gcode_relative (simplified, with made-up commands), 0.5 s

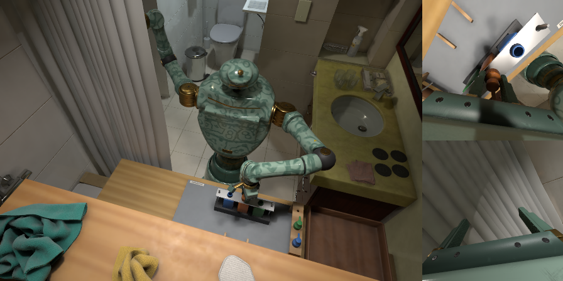R 108 -548 674, 87 -48 14, -40 -85 -35, 110. L 457 155 160, 0 0 -100, -88 -48 0, 32. Base. Camera 1043 144 1213, -62 -17 -76, -28 96 2

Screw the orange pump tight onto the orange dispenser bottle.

T2 G91 G1 X-1.0 Y-0.4 Z-0.5 A0.0 B0.2 C-56.7 S27.5
